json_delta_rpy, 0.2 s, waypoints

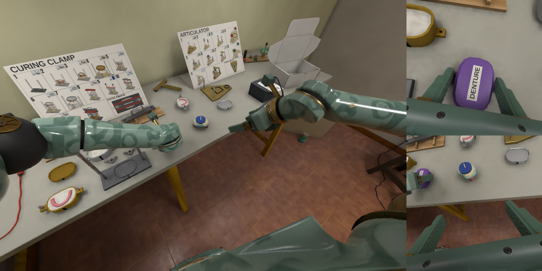R 447 -271 163, 61 27 -75, 40 -92 0, 100. L 576 -2 22, 64 8 -77, 11 -99 -1, 67. Base. Camera 141 -25 519, 62 -21 -76, -32 -95 0

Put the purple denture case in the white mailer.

{"left": {"position": {"x": -0.2, "y": 0.0, "z": -0.5}, "rotation": {"roll": 0.0, "pitch": -0.1, "yaw": 0.0}, "grip": 0.46}}
